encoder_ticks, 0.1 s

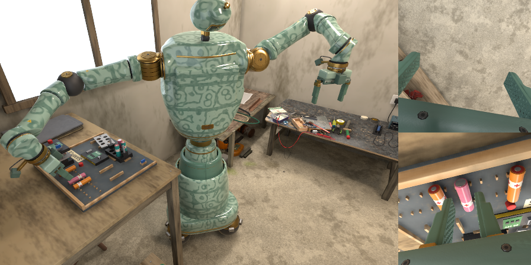R joints 84 78 -94 62 -109 114 -6, 367 -581 56, -28 32 -91, -77 -64 2, 27. L joints 26 122 -19 120 144 -90 43, 342 456 252, 0 0 -100, 0 100 0, 110. Torso joints 282. Base. Camera 1129 -240 629, -85 17 -50, 20 98 0
3006,2934,978,2757,813,3346,1984,27,2342,3437,1837,3412,3685,1024,2538,110,282,0,0,2048

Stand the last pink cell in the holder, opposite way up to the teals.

3004,2933,978,2758,815,3340,1986,27,2342,3436,1837,3412,3685,1024,2538,110,282,0,0,2048
